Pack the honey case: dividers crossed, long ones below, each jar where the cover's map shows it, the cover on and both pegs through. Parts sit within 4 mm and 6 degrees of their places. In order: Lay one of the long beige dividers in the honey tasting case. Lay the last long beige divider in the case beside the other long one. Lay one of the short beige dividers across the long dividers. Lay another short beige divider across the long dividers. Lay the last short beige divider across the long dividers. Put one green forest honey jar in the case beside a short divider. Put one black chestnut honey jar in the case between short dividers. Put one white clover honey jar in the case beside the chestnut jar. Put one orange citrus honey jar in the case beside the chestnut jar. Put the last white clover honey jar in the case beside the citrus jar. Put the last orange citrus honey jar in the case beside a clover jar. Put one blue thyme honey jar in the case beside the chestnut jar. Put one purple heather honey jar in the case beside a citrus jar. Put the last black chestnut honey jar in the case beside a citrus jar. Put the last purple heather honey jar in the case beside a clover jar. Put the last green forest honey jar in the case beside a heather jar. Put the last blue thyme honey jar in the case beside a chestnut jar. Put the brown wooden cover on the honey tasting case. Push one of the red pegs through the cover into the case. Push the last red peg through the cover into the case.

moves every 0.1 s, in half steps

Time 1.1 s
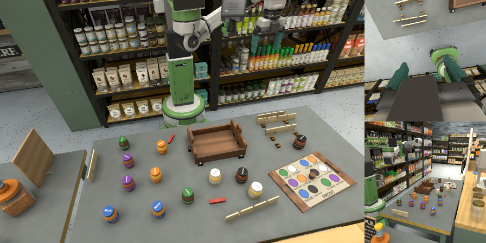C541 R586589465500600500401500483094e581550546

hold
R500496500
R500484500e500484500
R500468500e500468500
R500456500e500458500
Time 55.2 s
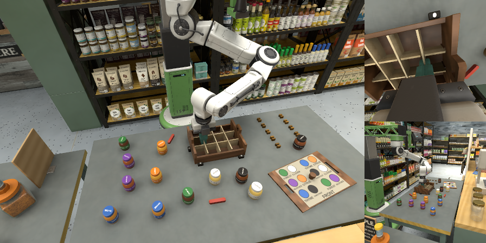C541 R513664400500600500401500483003e580592446

R500500500500500500500
hold
hold
hold
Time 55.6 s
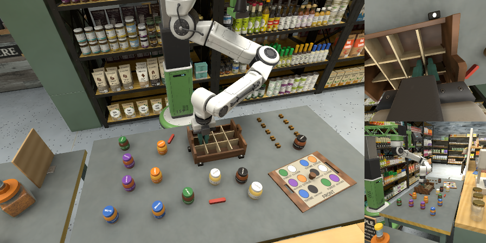C541 R513664400500600500401500484016e580592446

R500494500
R500478500e504484494
R499454498500500500538e508470488
R498426494
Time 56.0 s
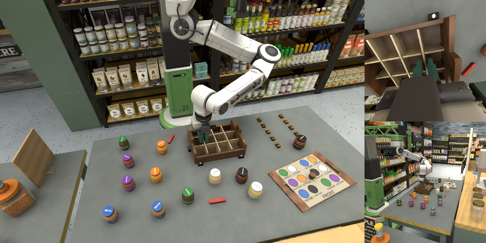C541 R513661400500600500401500483016e581589445

R497406486500502500500
R492396475500506500500
R488400460500512500500
R481412439500522500500
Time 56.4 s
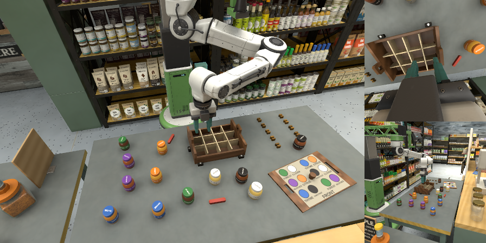C541 R511639395500600500401500488045e582579438

R477432418500530500500e475450424
R471460404500536500500e464460417
R471486397500540500500e454478419
R469508394500540500500e450496425
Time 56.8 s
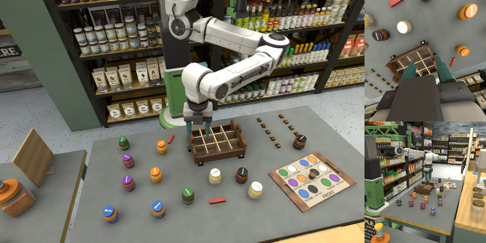C541 R506629379500600500400500509054e574571421

R469520394500540500500e444500428
R469528394498540501500e443508435
R470536396498540501500e437510437
R472546399498538501500e435516442
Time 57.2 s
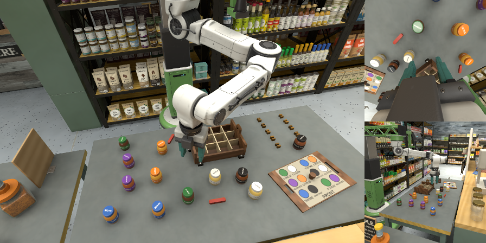C541 R499634354499600501409499541054e562572407

R475554408497534499500e436518449
R481562428497526499500
R486562450497516499500
R494552474
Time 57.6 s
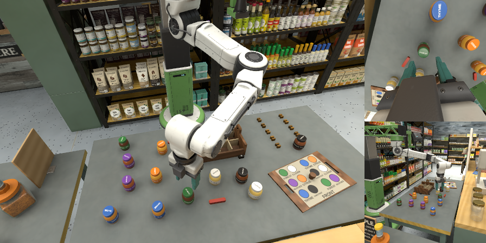C541 R494645339500600501418499557054e549577398

R500534489
hold
R500504500500500500500
hold
hold
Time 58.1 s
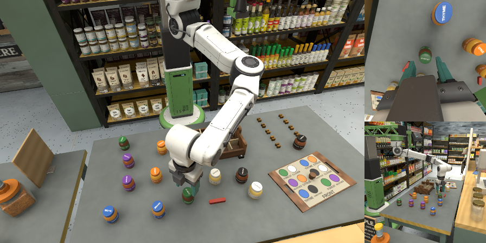C541 R494651337500600500419500558054e548579398

hold
R501508502
R501520502
R500530500
R498534501500500500460
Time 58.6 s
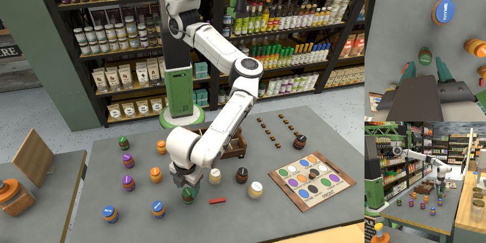C541 R494653337500600500419500558054e547582398

R500530500500500500460
R500518500500500500460
R500508500
R500502500500500500460
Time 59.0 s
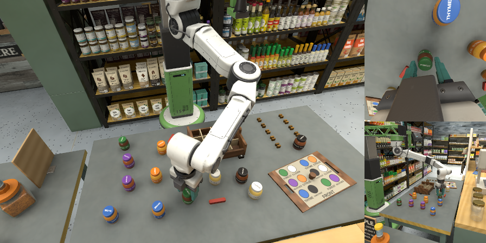C541 R494659337500600500419500558043e546584398

R500500500498500501460
R501498502498500501464
hold
hold
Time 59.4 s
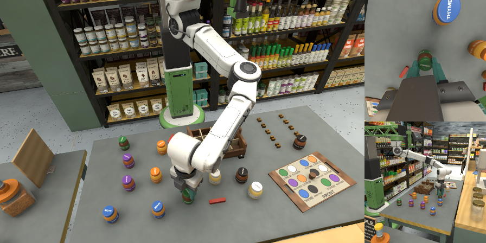C541 R494659337500600500419500558035e547584399

hold
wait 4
R498484501e502482495
R501468502e507474495
R507444508
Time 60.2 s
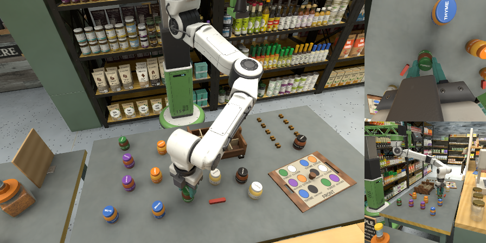C541 R494655337500600500419500558035e547581398

R518428518500504500500
R535428538500512500500
R553440556502522499500
R565458569502528499500
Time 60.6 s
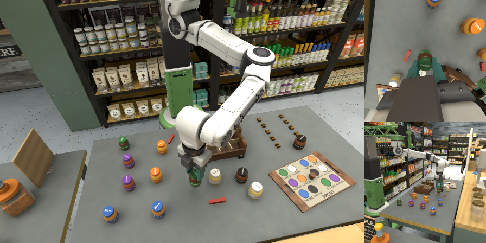C541 R503641346500600500426500567035e558575404

R569470573500532500500e573480567
R572480576500534500500e572480574
R575486577502534499500e568482580
R573492578503534501500e560488583
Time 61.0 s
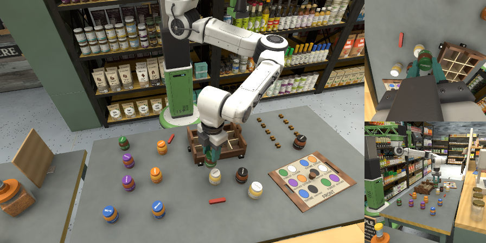C541 R518638362500600500444500583035e573571419

R573494578502534499500e555490588
R573496578500534500500e551488594
R572496576500532500500e546504602
R572496576500532500500e536518604
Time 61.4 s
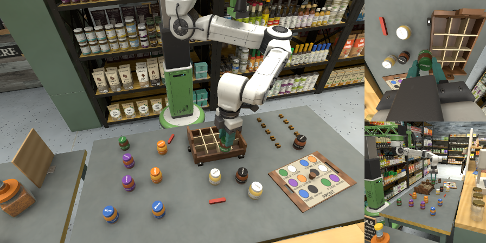C541 R534637378500600500466500594035e584570439

R568496571502532499500
R560498562502526499500
R549504551500518500500
R531510535500510500500
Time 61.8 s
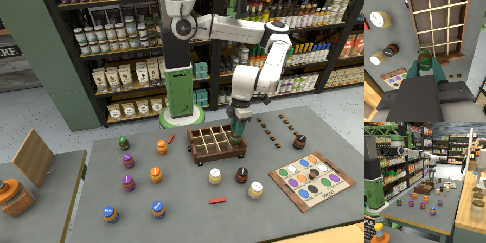C541 R546638390500600500482500598035e589571458

R517512519
R505510507502502499500
R503502501
R500498500
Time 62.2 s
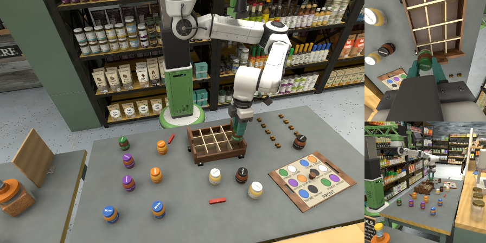C541 R547639392500600501484499599035e590572461

hold
R500500500
R500510500
R500520500498500501500
R500530500
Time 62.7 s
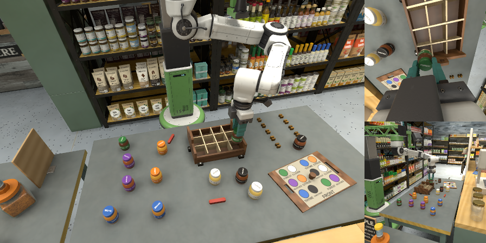C541 R547641392500600501484499599035e590573462

R500536500
R500538500
R498538501
R498538501
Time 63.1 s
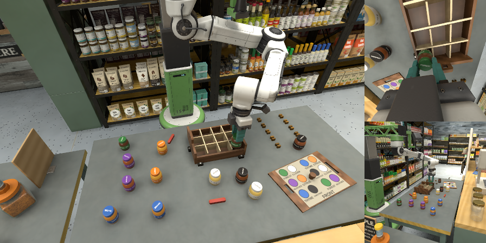C541 R547649391500600500484500599035e589579462

R500536500
R501528502
R500518500500500500510e499502498
R500508500500500500507
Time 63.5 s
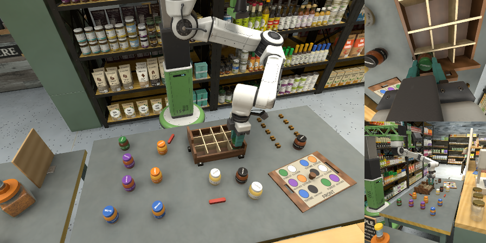C541 R547657392500600500484500599035e588582462

hold
hold
hold
hold
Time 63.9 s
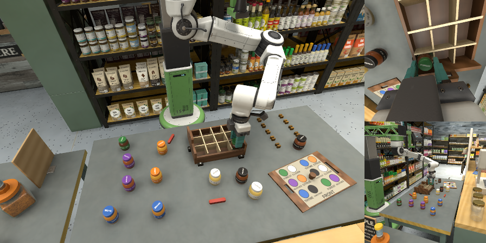C541 R547657392500600500484500599042e588581462

hold
hold
R500486500
R499472498500500500512
R500462485
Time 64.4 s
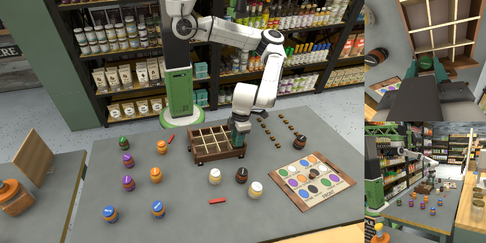C541 R547654391500600500484500599042e588580462

R498460464
R496468432
R495482409
R494494396
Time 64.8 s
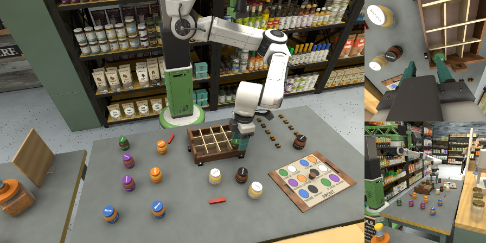C541 R547648381500600500484500599053e586578450

R494498396e471494408
R496502406
R498508421
R498514447
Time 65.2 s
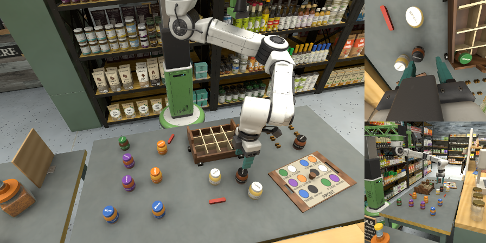C541 R546648359500600501484499599054e580578433

R499514470
R500510489
hold
hold
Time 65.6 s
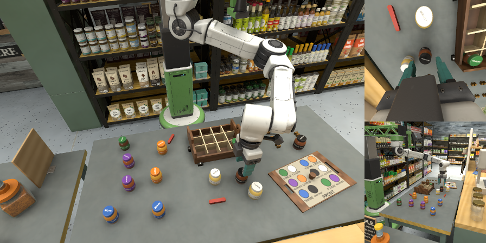C541 R545651355500600500484500599054e578579430

hold
hold
R502510499
R502520499
R503530501
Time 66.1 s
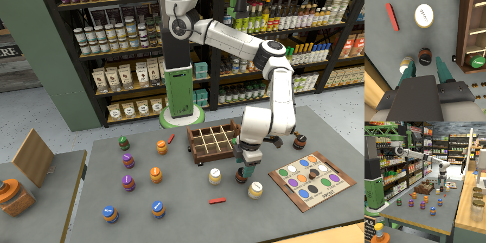C541 R546653355500600500484500599054e577580430

R502534499499500498460
R500530500499500498460
R498518501500500500460
R501508502
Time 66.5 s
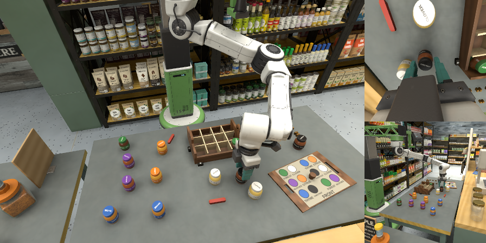C541 R546659355500600500484500599041e576583430

R500502500500500500460
R500500500500500500463
hold
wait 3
R500484500
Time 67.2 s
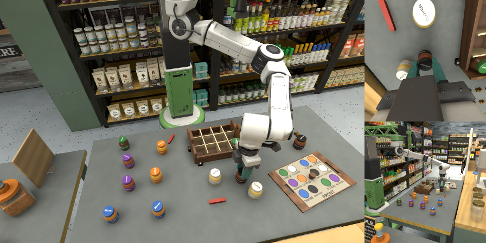C541 R546659355500600500484500599035e576584430

R497466503e507478501
R490444517e515466511
R478432537e522464521
R463440563e525472535
